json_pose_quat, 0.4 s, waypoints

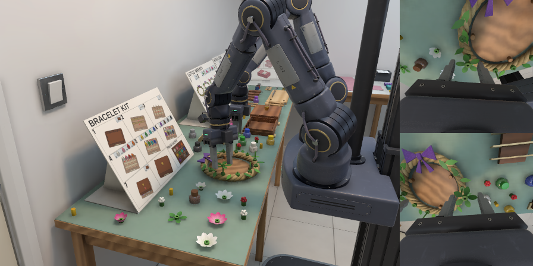R 367 -82 100, 0 0 -100, 1 -100 0, 51. L 366 123 68, -12 14 -98, -58 -81 -4, 51. Base. Camera 111 1046 549, 32 -88 -36, -94 -34 -1
{"right": {"position": [0.367, -0.082, 0.100], "rotation": [0.000, -1.000, -0.003, 0.000], "gripper": 0.051}, "left": {"position": [0.366, 0.123, 0.068], "rotation": [0.046, -0.948, 0.303, 0.080], "gripper": 0.051}, "base": [0.000, 0.000, 0.000]}

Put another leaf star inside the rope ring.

{"right": {"gripper": 0.049}, "left": {"position": [0.366, 0.123, 0.053], "rotation": [0.046, -0.948, 0.304, 0.079], "gripper": 0.050}}
